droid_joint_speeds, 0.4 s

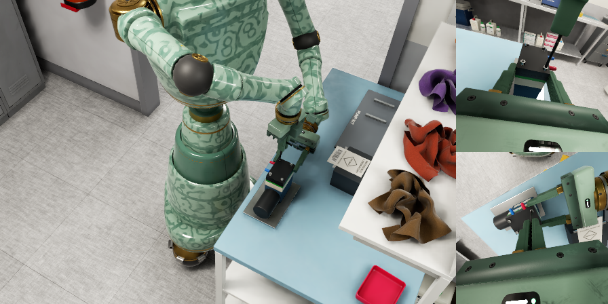R joints 103 5 -120 92 120 -71 88, 415 4 187, 0 0 -100, -23 97 0, 3. L joints 10 24 -36 95 100 -36 117, 425 18 103, 42 -87 -26, -90 -43 0, 56. Torso joints 432. Base. Camera 1093 -662 1296, -52 36 -77, 56 83 1

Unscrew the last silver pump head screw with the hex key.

[-0.23, 0.10, 0.29, 0.00, -0.15, -0.33, -1.91, 1.00, 0.00, 0.00, 0.00, -0.01, 0.01, 0.00, -0.01, 0.58, 0.001, 0.000, 0.000, 0.000]
